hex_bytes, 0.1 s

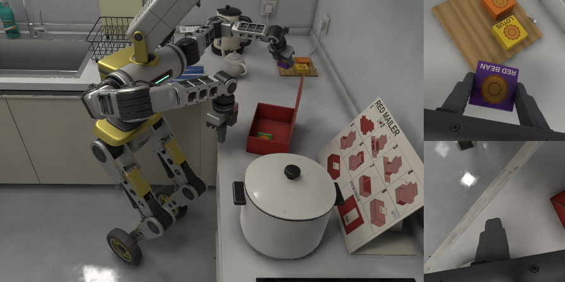R 49 757 915, 0 100 -1, 58 1 81, 0. L 366 800 1542, 40 82 40, 71 0 -71, 55. Base. Camera 896, 1 64 77, 100 -2 0

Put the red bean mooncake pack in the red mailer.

800800800800800800FF773E8B97567788038BE83B800800800
